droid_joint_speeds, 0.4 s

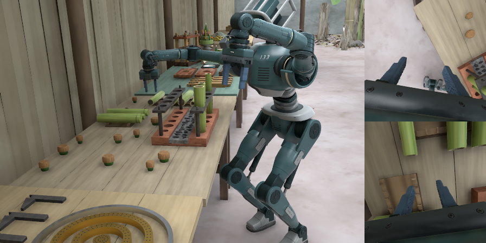R joints 104 77 -101 78 -95 101 -49, 411 -571 871, -11 -13 -98, -75 66 0, 46. L joints 124 38 -109 47 -73 99 10, 585 379 1075, 18 -2 -98, 3 -100 2, 77. Torso joints 262. Base. Camera 1429 1380 1350, -51 -81 -30, -84 54 -5

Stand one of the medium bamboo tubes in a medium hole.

[-0.22, -0.04, -0.17, -0.39, -0.42, 0.00, -0.18, 0.58, 0.00, 0.00, 0.00, 0.00, 0.00, 0.00, 0.00, 0.30, 0.000, 0.000, 0.000, 0.000]
